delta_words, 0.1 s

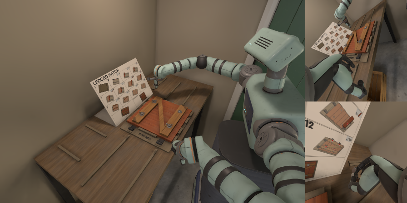R 31 637 1029, -1 100 1, -11 -1 99, 5, tips 15 26 90, 15 49 92, 5 37 55. L 112 591 403, 0 100 0, 38 0 -92, 27, tips 13 -12 91, 13 -67 91, 6 -37 62. Base. Camera 713, 1 60 80, 100 -1 0

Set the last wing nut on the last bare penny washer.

R right 8 up 3 near 15 ccw 9 tipright 1 close 5t500506498i501494497m500500499 L right 0 tipaway 0 close 1t501500500i500500500m500500500 B500500500
